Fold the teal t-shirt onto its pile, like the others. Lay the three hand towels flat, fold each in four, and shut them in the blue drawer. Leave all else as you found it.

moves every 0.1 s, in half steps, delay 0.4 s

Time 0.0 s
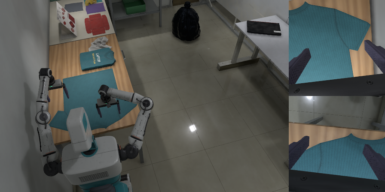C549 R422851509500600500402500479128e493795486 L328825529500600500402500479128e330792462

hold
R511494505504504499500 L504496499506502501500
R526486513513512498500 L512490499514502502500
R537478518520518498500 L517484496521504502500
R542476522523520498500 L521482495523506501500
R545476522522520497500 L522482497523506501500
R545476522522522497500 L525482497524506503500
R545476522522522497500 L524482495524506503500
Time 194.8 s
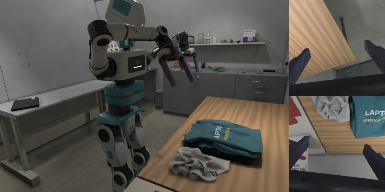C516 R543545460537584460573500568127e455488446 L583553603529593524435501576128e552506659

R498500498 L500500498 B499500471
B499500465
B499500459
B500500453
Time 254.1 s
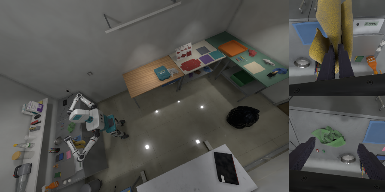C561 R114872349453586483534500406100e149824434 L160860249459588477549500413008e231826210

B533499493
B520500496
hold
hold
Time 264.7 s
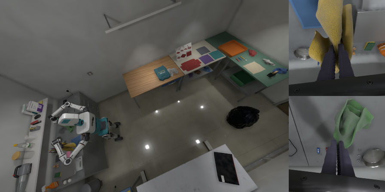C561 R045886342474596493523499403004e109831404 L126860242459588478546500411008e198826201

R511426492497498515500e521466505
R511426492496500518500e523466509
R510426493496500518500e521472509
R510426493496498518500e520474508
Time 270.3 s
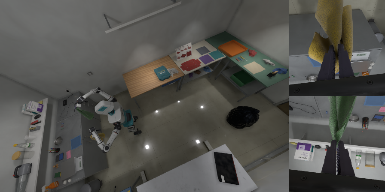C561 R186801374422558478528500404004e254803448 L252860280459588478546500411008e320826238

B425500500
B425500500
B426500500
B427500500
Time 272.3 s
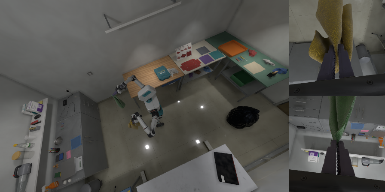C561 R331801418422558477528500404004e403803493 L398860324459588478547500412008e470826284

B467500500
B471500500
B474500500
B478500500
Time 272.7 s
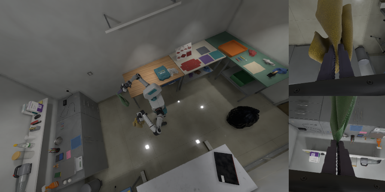C561 R347800423422558477528500404004e416803498 L413860329459588478547500412008e483826288

B482500500
B486500500
B489500500
B493500500
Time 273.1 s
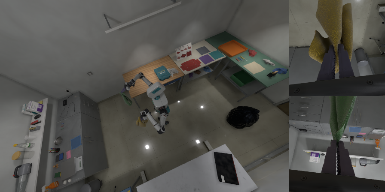C561 R358801427422558477528500404004e429803502 L425860333459588478547500412008e496826292

hold
B501500497
B503500491
B505500483
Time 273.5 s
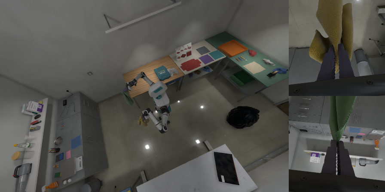C561 R364800429422558477528500404004e436803504 L431860335459588478547500412008e503826295

B507499476
B509499469
R499500503 B511500462
L498500501 B512500456
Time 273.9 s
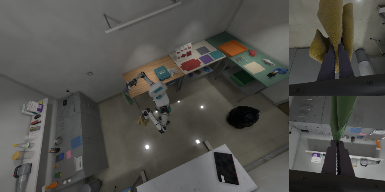C561 R363801431421558479526500403004e436803504 L428860336458588479545500411008e501826295

L498500501 B514499450
B516499444
B518499439
L499500503500502500500 B519499435
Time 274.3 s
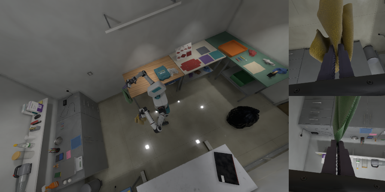C561 R361800448419558488515500401004e442803512 L413860345456588484534500406008e479825296

R501500502 B520499430
R502500504500502500500 B521499426
B522498423
B523498421
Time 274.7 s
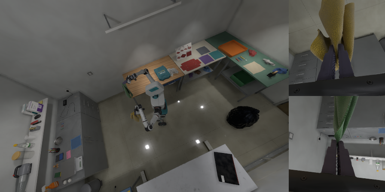C561 R360800470418558501499500400004e449803520 L396860361454589491519500402008e457825300

B524498419
B524498418
B524498417
B524499417
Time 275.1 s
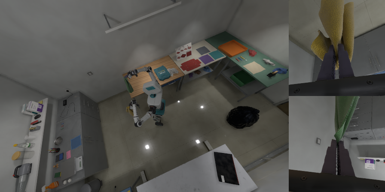C561 R365801502421558520476500403004e463803530 L375860387454589502495500400008e422825314

B524499418
B523498420
B523498421
B522498423
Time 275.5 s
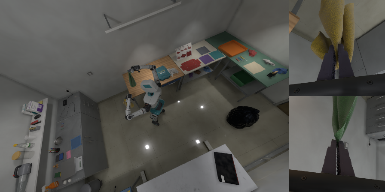C561 R379801534428558539452500412003e480803537 L360860421456589514470500404008e387825338

B521499427
B520499431
R499498498 B519499435
B517499440
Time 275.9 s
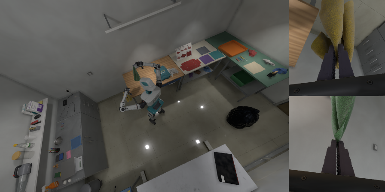C561 R403801564442558557430500429003e503803539 L353860461461589525446500416008e354825378

B516499445
B514499451
L499498498 B513499457
B511500463
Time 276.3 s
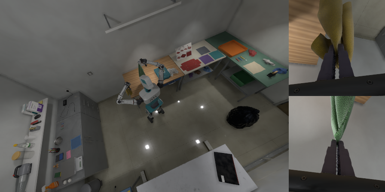C561 R425801582454558568417500444003e518803536 L356860490467589532430500429008e339825409

L499500498 B509500470
R497500499 B506500477
B504500484
R499498498 L499498498 B502500491
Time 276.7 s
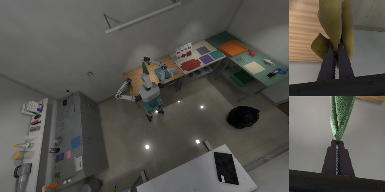C561 R440800590463558573411500455003e526803534 L360860508471589536422500438008e334825426

hold
hold
hold
R500500500
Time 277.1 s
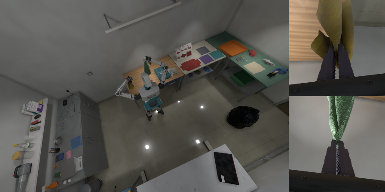C561 R448801593468558575408500461003e531803532 L363860516473589538418500443008e332826439

hold
hold
hold
hold
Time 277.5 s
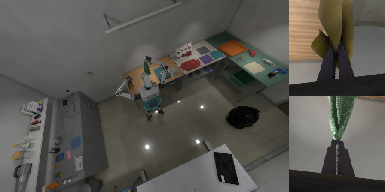C561 R448800593468558575408500461003e531803531 L363860516474588538418500443008e332826439

hold
hold
hold
B505500500
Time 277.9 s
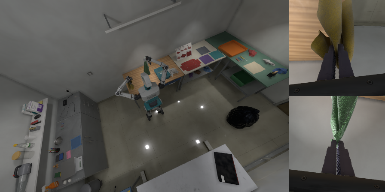C561 R448800593468558575408500461003e531803531 L363860516474588538418500443008e332826439

B518500500
B533500501
B545500501
B549500500
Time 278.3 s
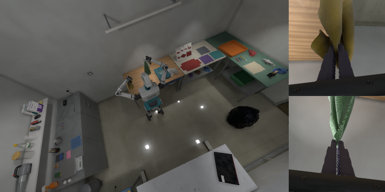C561 R448800593468558575408500461003e531803531 L363860516473588538418500443008e332826439

B545500500
B533500501
B516500501
hold
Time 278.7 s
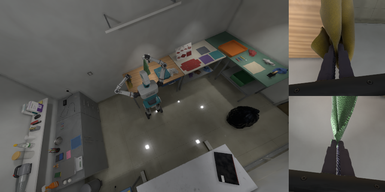C561 R441801607468558575408500461003e526803543 L356860530473588538418500443008e327826450

hold
hold
hold
hold
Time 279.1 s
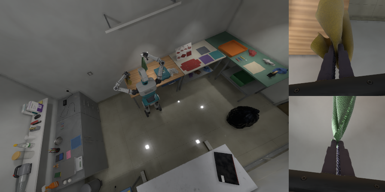C561 R436801619468558575408500461003e519803557 L351860541474589538418500443008e321826464

hold
hold
hold
hold
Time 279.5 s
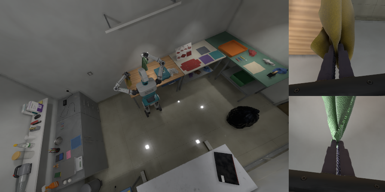C561 R436801618468558575408500461003e520803556 L352860541473589538418500443008e321826463

hold
L501530511497504499500
L501560520495506496500
L500570525494506497500
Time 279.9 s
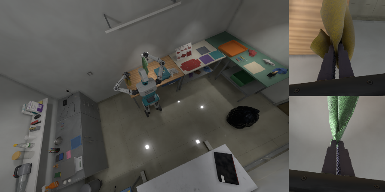C561 R436801618468558575408500461003e520803556 L352860540473588538418500443008e321826463

L500568525494506497500
L501568524495508496500
L499568523495508496500e495520512
L497566524494506497500
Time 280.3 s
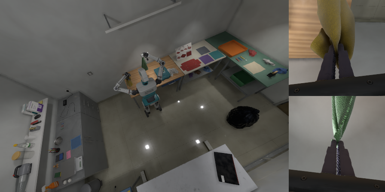C561 R436800618468558575408500461003e520803556 L352868543476590537416500445008e320828465

L495564525494506497500
L495564525495508496500
L494564523495508496500
L491564523
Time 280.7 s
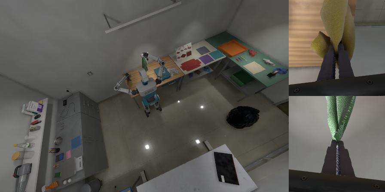C561 R436800618468558575408500461003e520803556 L351883549480592533414500449008e318833468

L491564523497504499500
L491562523e499518516
L491562525499504498500e499518516
L491560525499504498500e500520518
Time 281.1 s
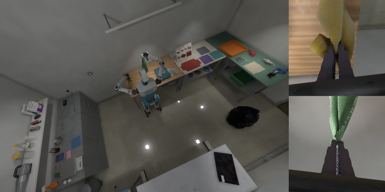C561 R436800618468558575408500461003e520803556 L350898554484594530412500453008e317839472

L488560524500504500500
L487560527500506500500
L487560532
L485560537
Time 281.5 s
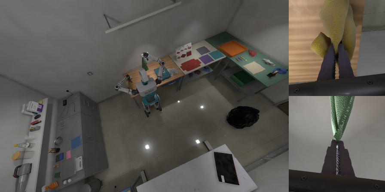C561 R436800618468558575408500461003e520803556 L348912560486595529411500455008e317843477

L484560542503504501500
L479562547505504502500e509524531
L477562550505502502500
L477558555505502502500
